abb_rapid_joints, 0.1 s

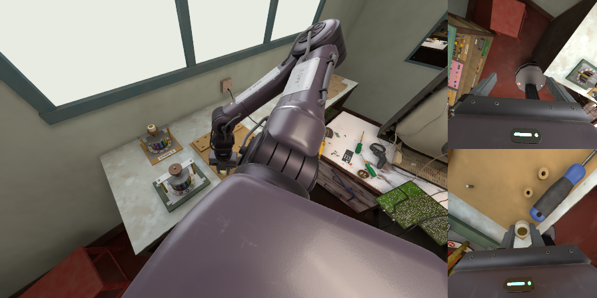R joints 11 109 -49 134 -50 -9 10, 247 -385 24, 0 0 -100, -94 -35 0, 30. L joints 147 25 -133 94 -75 48 146, 494 179 336, 0 0 -100, 0 -100 0, 110. Torso joints 725. Base. Head -63 50. Camera 89 -70 611, 28 -57 -77, -89 -45 0
T_ROB_R: MoveAbsJ [11.3,109.1,-48.7,133.8,-50.3,-9.3,9.7], vmax, fine, tool0;
T_ROB_R: g_MoveTo 30.4;
T_ROB_L: MoveAbsJ [146.6,25.3,-132.8,94.4,-75.2,48.0,146.0], vmax, fine, tool0;
T_ROB_L: g_MoveTo 110.0;
Set_torso [724.8];
Set_base [0.0,0.0,0.0];
Set_head [-63.4,50.4];

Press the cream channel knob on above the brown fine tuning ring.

T_ROB_R: MoveAbsJ [11.9,110.1,-48.3,134.5,-50.7,-8.4,10.2], vmax, fine, tool0;
T_ROB_R: g_MoveTo 23.9;
Set_head [-63.3,50.4];
